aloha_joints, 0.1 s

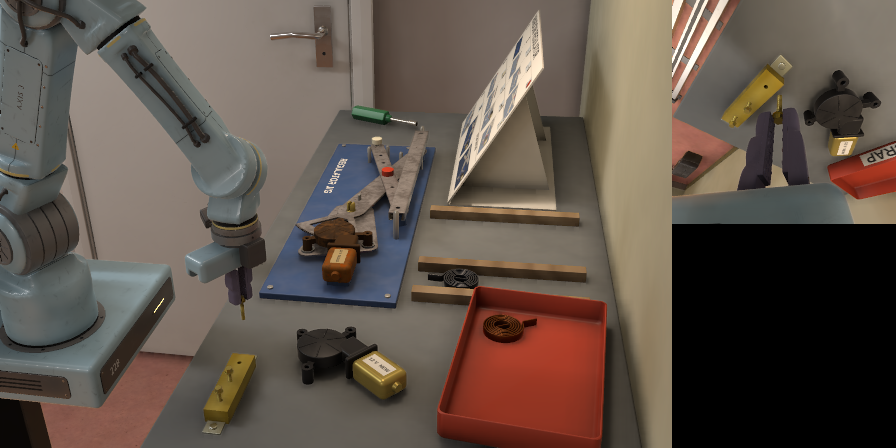R joints 24 15 17 130 -18 41 22, 413 -52 109, 0 0 -100, 55 83 0, 9. Torso joints 572. Base. Camera 768 -1007 727, -19 87 -46, 98 20 -4
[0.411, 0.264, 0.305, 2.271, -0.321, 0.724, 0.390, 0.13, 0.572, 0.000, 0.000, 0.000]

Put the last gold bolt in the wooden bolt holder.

[0.434, 0.324, 0.252, 2.293, -0.318, 0.624, 0.447, 0.01, 0.572, 0.000, 0.000, 0.000]
